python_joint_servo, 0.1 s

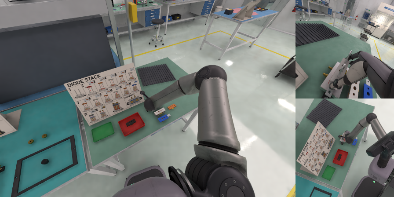R joints 110 33 32 108 50 69 0, 528 -213 73, 46 9 -88, 19 -98 0, 55, tips 13 -6 104, 13 86 105, 6 37 53, -9 36 47. Torso joints 808. Base. Head -18 52. Camera 123 -25 673, 58 -19 -79, -31 -95 0
arm.servo_j([1.917, 0.572, 0.564, 1.890, 0.864, 1.211, 0.008])
arm.gripper.move(0.055)
arm.move_thumb(0.013, -0.006, 0.104)
arm.move_index(0.013, 0.086, 0.105)
arm.move_middle(0.006, 0.037, 0.053)
arm.move_ring(-0.009, 0.036, 0.047)
torso.move(0.808)
base.move(0.000, 0.000, 0.000)
head.move(-0.315, 0.908)

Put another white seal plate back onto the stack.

arm.gripper.move(0.041)
arm.move_thumb(0.013, -0.004, 0.105)
arm.move_index(0.013, 0.084, 0.105)
head.move(-0.314, 0.905)
